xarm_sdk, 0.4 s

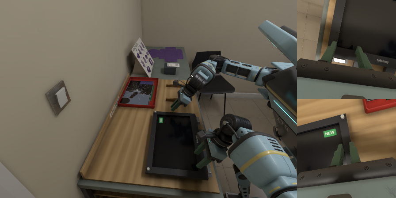R 617 -177 98, 54 -1 -84, -1 -100 0, 17. L 523 147 99, 41 0 -91, 0 -100 0, 52. Base. Camera 679 534 656, 9 -81 -57, -99 -10 -2
right.set_servo_cartesian([617.3, -177.4, 98.4, 179.8, -32.4, -0.5])
right.set_gripper_position(131)
left.set_servo_cartesian([523.1, 147.0, 98.6, -179.7, -24.1, -0.2])
left.set_gripper_position(400)
base.move(0.0, 0.0, 0.0)

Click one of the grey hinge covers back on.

right.set_servo_cartesian([690.0, -178.2, 101.1, 180.0, -25.5, -0.6])
right.set_gripper_position(69)
left.set_servo_cartesian([476.8, 99.8, 101.6, -179.8, -8.2, -0.2])
left.set_gripper_position(470)
